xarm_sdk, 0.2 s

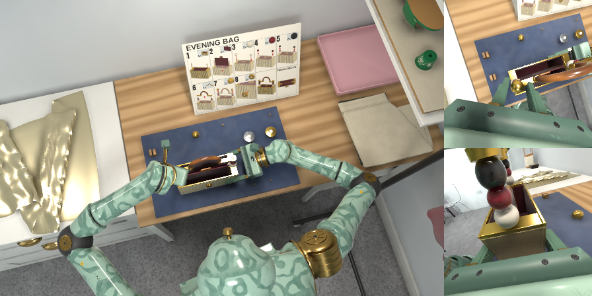R 467 -134 74, 16 93 -32, 98 -17 0, 80. L 496 27 215, 29 -25 -92, -64 -77 1, 35. Base. Camera 148 23 1386, 29 -13 -95, -40 -92 0
right.set_servo_cartesian([466.8, -134.1, 73.7, 179.8, -71.2, 80.3])
right.set_gripper_position(618)
left.set_servo_cartesian([496.0, 27.4, 214.8, 179.6, -22.6, -39.8])
left.set_gripper_position(271)
base.move(0.0, 0.0, 0.0)

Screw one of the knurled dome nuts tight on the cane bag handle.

right.set_servo_cartesian([467.0, -134.2, 73.2, 179.8, -71.3, 80.1])
right.set_gripper_position(548)
left.set_servo_cartesian([496.2, 28.1, 213.3, 179.4, -13.1, -39.8])
base.move(0.0, -0.1, 0.0)
